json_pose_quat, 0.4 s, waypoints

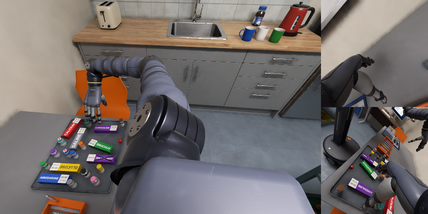R 408 -537 877, 0 0 -100, -8 100 0, 96, tips 15 -12 123, 21 106 124, 4 106 125, -13 107 122, -28 104 102. L 610 -34 936, 0 0 -100, -100 0 0, 96, tips 15 12 123, 21 -106 124, 4 -106 125, -13 -107 122, -28 -104 102. Base. Head -83 46. Camera 60 -80 1426, 8 -69 -72, -99 -12 0
{"right": {"position": [0.408, -0.537, 0.877], "rotation": [0.001, -0.041, 0.999, 0.001], "gripper": 0.096, "thumb": [0.015, -0.012, 0.123], "index": [0.021, 0.106, 0.124], "middle": [0.004, 0.106, 0.125], "ring": [-0.013, 0.107, 0.122], "little": [-0.028, 0.104, 0.102]}, "left": {"position": [0.610, -0.034, 0.936], "rotation": [0.000, 0.707, -0.707, 0.000], "gripper": 0.096, "thumb": [0.015, 0.012, 0.123], "index": [0.021, -0.106, 0.124], "middle": [0.004, -0.106, 0.125], "ring": [-0.013, -0.107, 0.122], "little": [-0.028, -0.104, 0.102]}, "base": [0.000, 0.000, 0.000], "head": [-1.449, 0.799]}

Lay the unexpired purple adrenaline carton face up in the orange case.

{"right": {"position": [0.408, -0.538, 0.849]}, "left": {"position": [0.610, -0.034, 0.909]}}
